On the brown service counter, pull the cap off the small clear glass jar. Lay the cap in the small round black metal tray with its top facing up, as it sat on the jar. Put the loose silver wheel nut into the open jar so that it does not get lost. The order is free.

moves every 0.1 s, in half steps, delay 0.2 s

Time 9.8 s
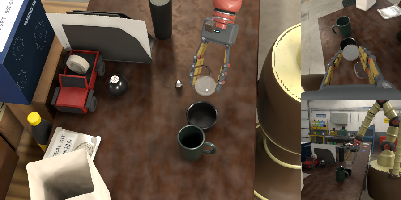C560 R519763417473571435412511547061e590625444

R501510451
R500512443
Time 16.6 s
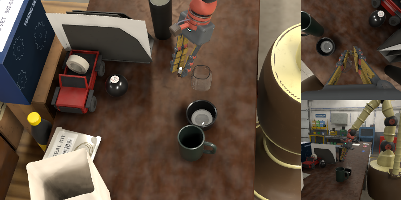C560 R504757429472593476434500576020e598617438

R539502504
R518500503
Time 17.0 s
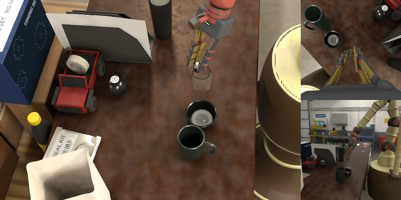C560 R515757429472593476434500576020e605617437

hold
hold
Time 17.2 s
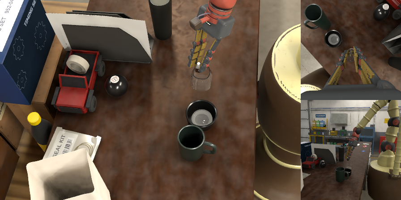C560 R514757430472593476434500576020e606617437

hold
hold
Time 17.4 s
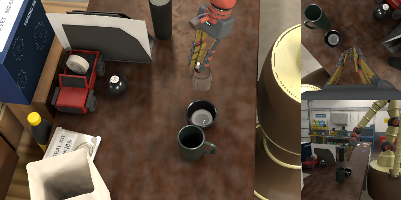C560 R515757430472593476434500576020e606617437

R503496501
hold
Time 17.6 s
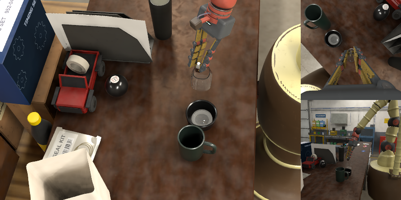C560 R515757429472593476435500576020e606617437

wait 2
R511508503
R516520505
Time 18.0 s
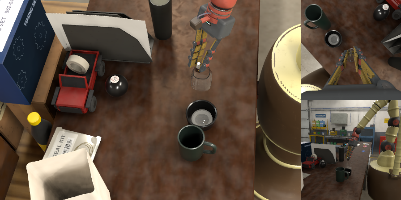C560 R515757429472593476434500576020e606617437

R516526503
R511524503
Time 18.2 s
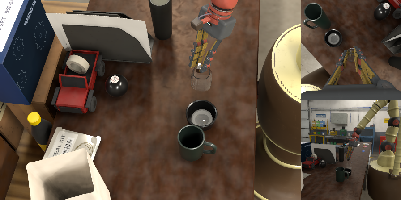C560 R516759430472593476434500576020e605617437

R505522503
R503518503500500500510
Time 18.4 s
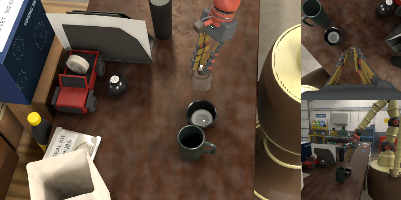C560 R517762430472593476435500576020e603618437

R503510501500500500507
hold
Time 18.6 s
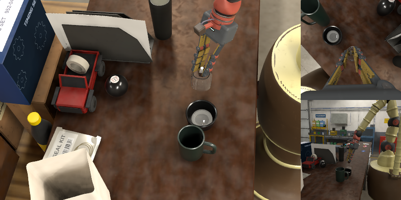C560 R517764430472593476434500576020e601618438

R503496501
hold
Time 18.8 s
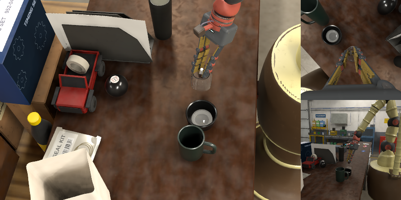C560 R517765430472593476434500576024e600618438

hold
hold
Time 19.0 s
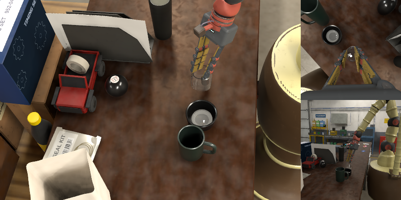C560 R517765430472593476434500575027e600618438

hold
hold
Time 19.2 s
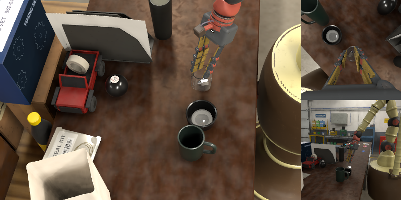C560 R517765430472593476434500576028e600618438

R503478501499500503500
R505460503496500506500e545500496
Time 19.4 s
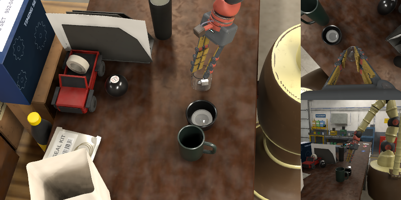C560 R517765430472593476434500576028e600618438

R511444507488500514500
R517438513480500521540
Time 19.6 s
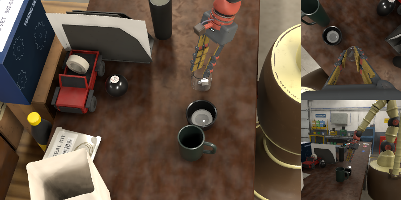C560 R517761430470592474435500576028e605618437

R519434521477500526540
R525440524475500527540
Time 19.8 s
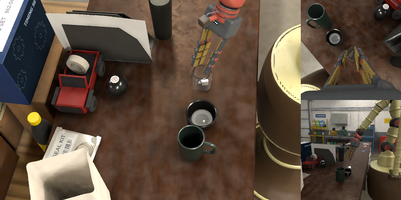C560 R519755431463587468435500576028e615619435

R525446524477500526540
R523450524478500524539
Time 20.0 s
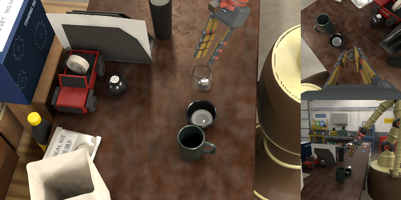C560 R522748434454580461434500576031e622620431

R519460519485500518500
R514472512489500510500
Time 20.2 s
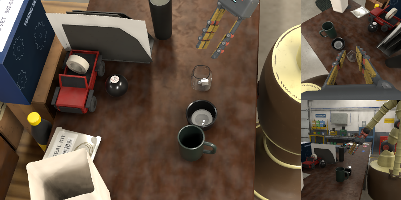C560 R524743436447572455435499576047e624621427

hold
R505496503498498501500
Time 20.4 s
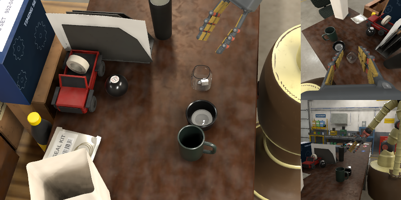C560 R525739437444567452435499576065e625621425

hold
R503498503500500500500
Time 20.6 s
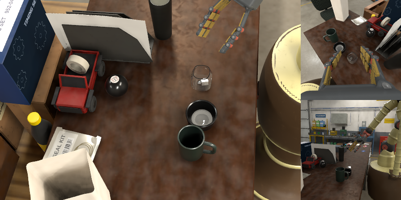C560 R526739437444567451434500575070e624621425

R503498501
hold
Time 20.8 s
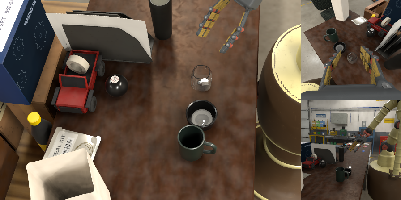C560 R526739438444567451434500575070e624621425

hold
hold
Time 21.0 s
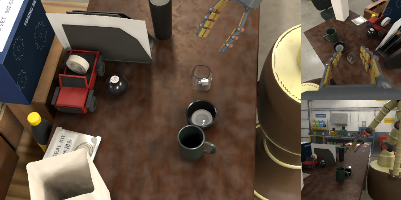C560 R526739437444567451434500575070e624621425

hold
hold
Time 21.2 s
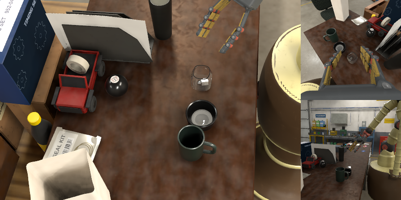C560 R526739437444567451434500575070e624621425

hold
hold
